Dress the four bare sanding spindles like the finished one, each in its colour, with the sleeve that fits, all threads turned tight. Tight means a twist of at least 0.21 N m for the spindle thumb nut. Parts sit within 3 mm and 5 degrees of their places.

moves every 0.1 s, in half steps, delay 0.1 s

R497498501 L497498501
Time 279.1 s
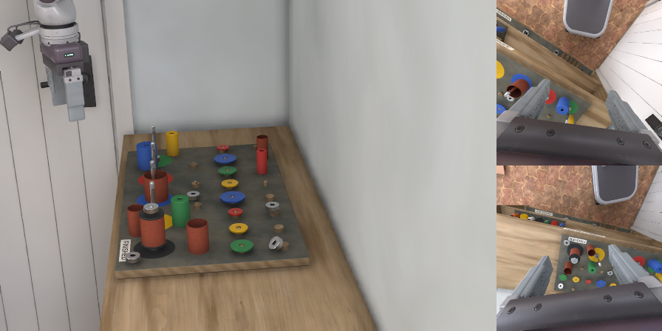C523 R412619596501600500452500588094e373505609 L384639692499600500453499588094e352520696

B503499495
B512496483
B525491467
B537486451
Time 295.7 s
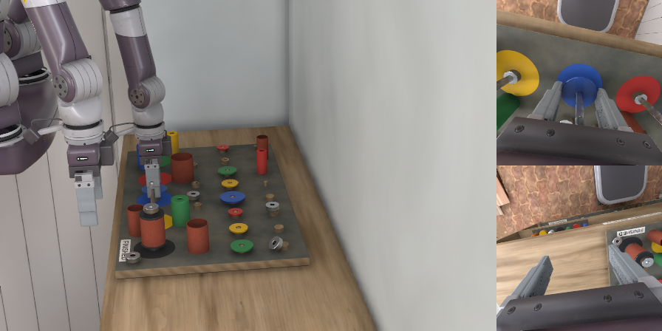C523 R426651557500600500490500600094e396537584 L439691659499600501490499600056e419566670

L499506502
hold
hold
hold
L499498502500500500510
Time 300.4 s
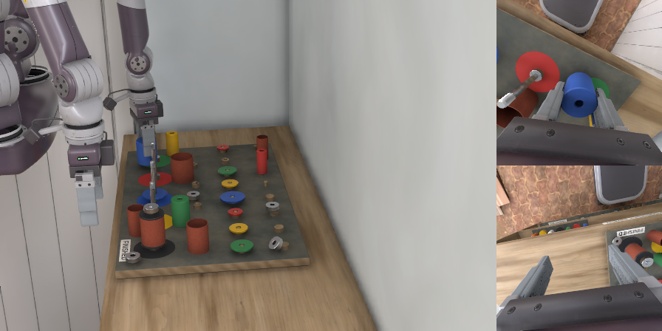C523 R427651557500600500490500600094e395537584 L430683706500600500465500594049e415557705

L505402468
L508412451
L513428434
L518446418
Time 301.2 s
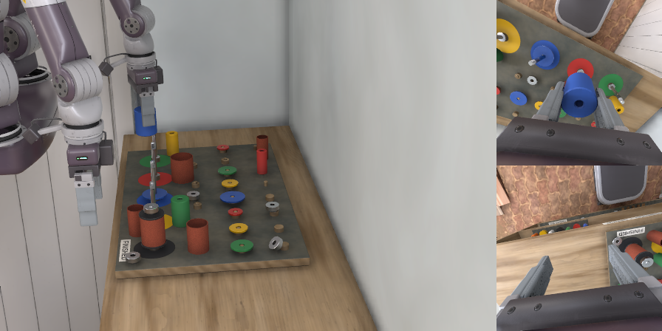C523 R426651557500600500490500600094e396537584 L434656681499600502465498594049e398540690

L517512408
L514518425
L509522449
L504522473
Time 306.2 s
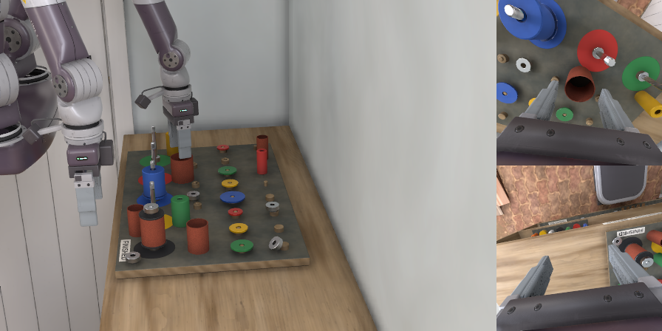C523 R426651557500600500490500600094e396537584 L453677686499600500465500594068e419558691

L501548505
L499542502
L497532501
L497518501
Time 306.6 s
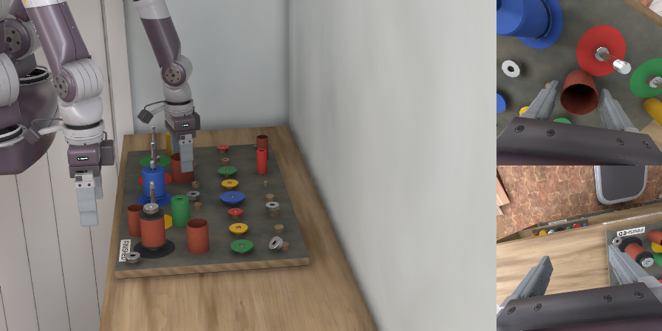C523 R427651557500600500490500600094e396537584 L453686687499600500465499594068e424565691

hold
hold
L499500502500500500482
hold
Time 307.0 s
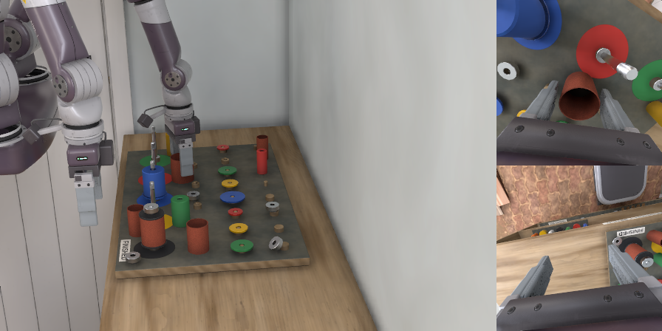C523 R426651557500600500490500600094e396537584 L453689687499600500465499594068e425567691

hold
L497498501
L497494501
L497472501
L497446501
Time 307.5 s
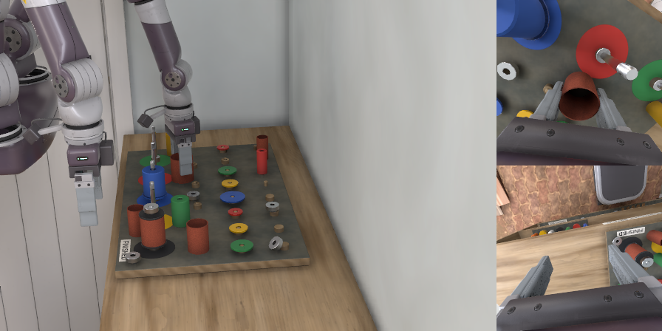C523 R426651557500600500490500600094e396537584 L453689687499600500465499594053e425567691

L494418494
L487402486
L480400470
L473410452
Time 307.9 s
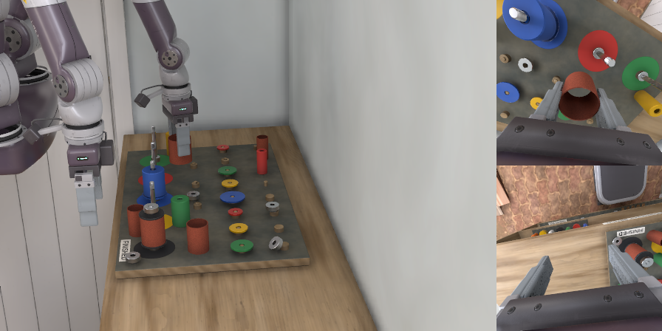C523 R426651557500600500490500600094e396537584 L452676686500600500465500594053e417555691

L462438429
L455468414
L455490414
L459502423
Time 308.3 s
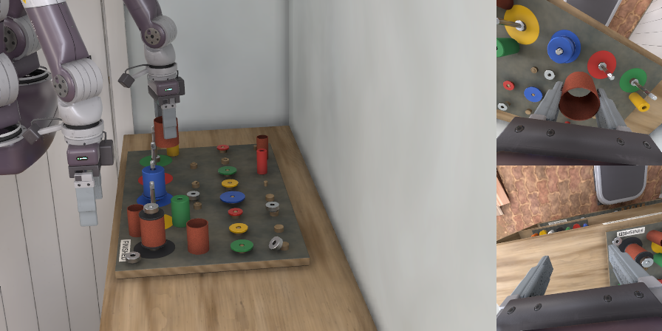C523 R426651557500600500490500600094e396537584 L445660672500600501465499594053e406546685

L469510445
L481514468
L490510485
hold
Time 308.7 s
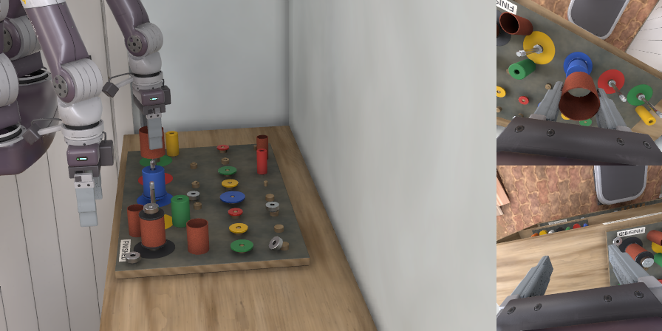C523 R426651557500600500490500600094e396537584 L439662660500600501465499594053e404547678

hold
hold
L497516501
L497534501
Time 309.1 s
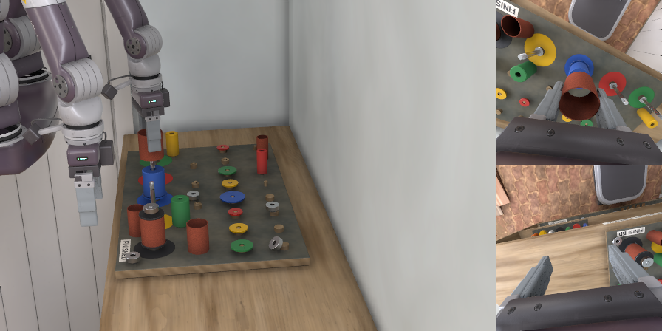C523 R426651557500600500490500600094e396537584 L439662659499600501465499594053e404547677

L499534502498500499500
L499524502
L498516503
L499510502
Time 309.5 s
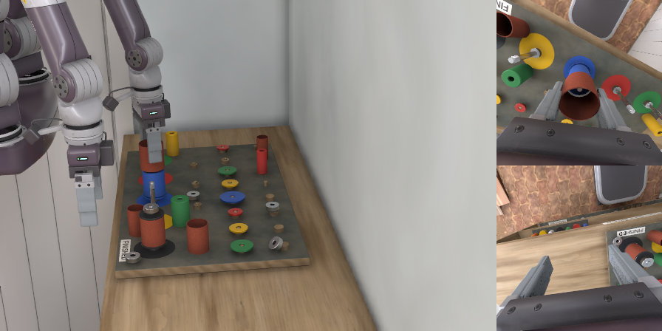C523 R427651557500600500490500600094e396537584 L439669659499600500465499594053e407551676

L499510502
L497514501
L497530501
L499546502
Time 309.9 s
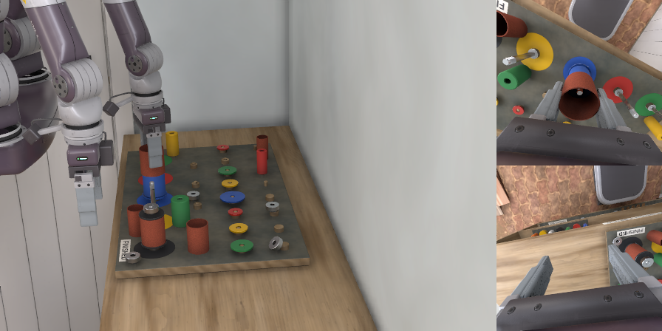C523 R426651557500600500490500600094e396537584 L439672659500600500465500594053e409553675

L498556503
L499554502
L499538502
L499518502
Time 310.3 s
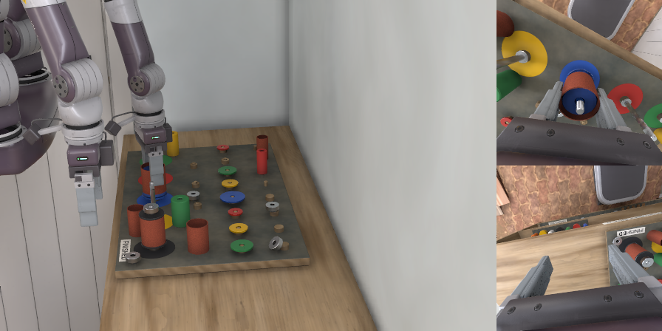C523 R427651557500600500490500600094e396537584 L439684659499600500465499594053e414561672

hold
hold
hold
L497500501500500500510
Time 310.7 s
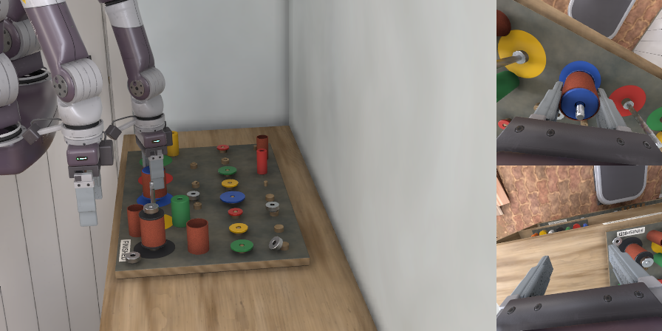C523 R426651557500600500490500600094e396537584 L439685659500600500465500594053e415563672

hold
hold
L498498503
L498494503
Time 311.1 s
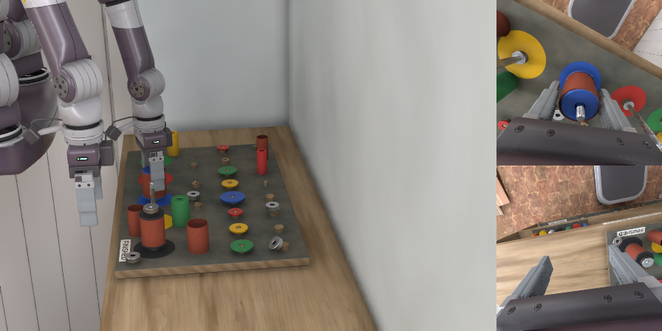C523 R426651557500600500490500600094e396537584 L439685659500600500465499594063e415563671

L498474503
L499448502
L504422500
L517414498500500500508
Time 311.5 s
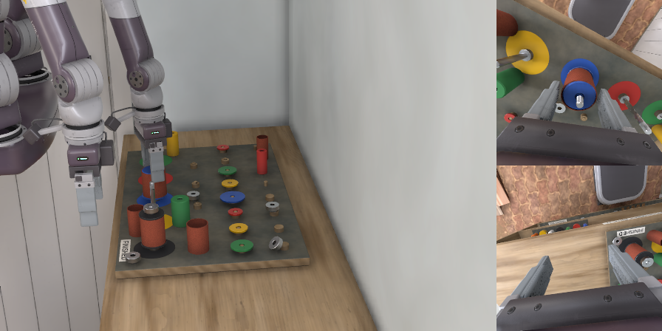C523 R427651557500600500490500600094e396537584 L439678659500600500465500594063e413559673

L550434497
L583464493
L603486490
L608496489
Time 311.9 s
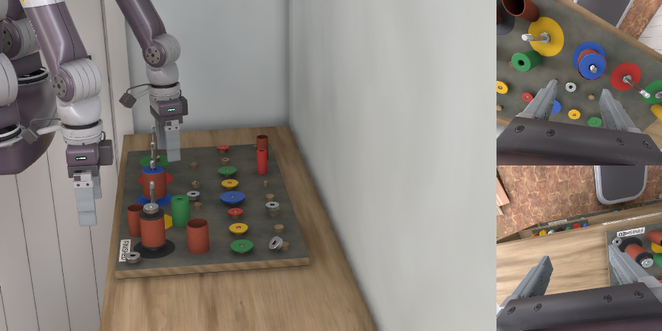C523 R426651557501600500490500600094e396537584 L452667657500600500465500594071e412554676

L606508490500500500500
L600522491
L588544491
L576564493
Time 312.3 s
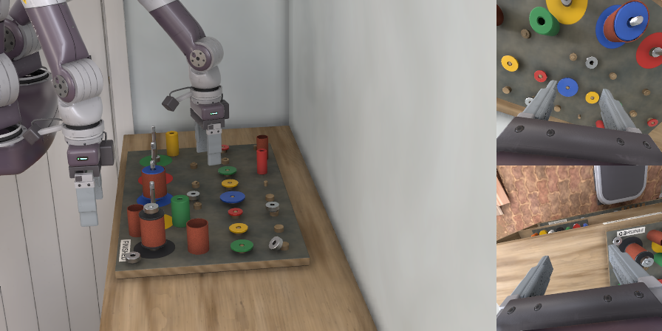C523 R426651557500600500490500600094e395537584 L474670655498600500465499594071e423565675

L551576495
L529576498
L510560499
L502538501
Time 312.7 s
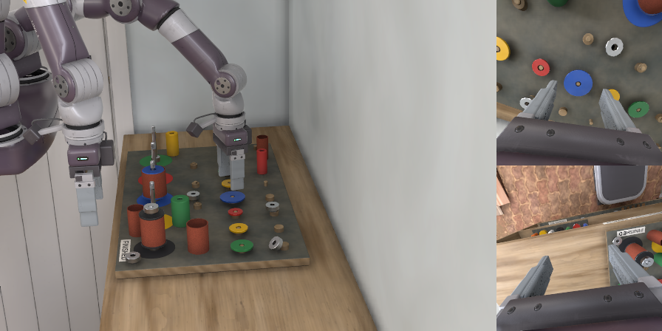C523 R427651557500600500490500600094e395537584 L483685654498600500465499594071e432583673

L499518502
L499506502
hold
hold
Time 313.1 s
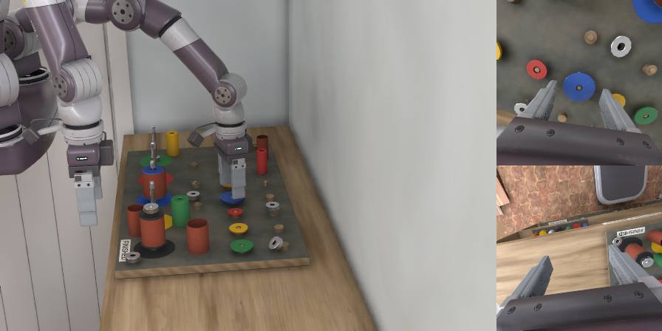C523 R426651557500600500490500600094e395537584 L483689654499600500465500594071e433587673

L497510501
L499520502
L498522503
L499516502
